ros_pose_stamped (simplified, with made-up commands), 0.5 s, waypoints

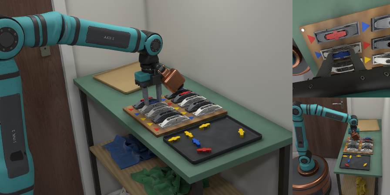R 621 135 49, 0 0 -100, 100 5 0, 43. Camera -30 -1305 761, 36 84 -40, 90 -43 -9
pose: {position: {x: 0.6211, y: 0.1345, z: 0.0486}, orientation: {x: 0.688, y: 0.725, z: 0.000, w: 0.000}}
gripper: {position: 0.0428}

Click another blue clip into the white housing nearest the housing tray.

pose: {position: {x: 0.6210, y: 0.1340, z: 0.0500}, orientation: {x: 0.688, y: 0.725, z: 0.000, w: 0.001}}
gripper: {position: 0.0328}
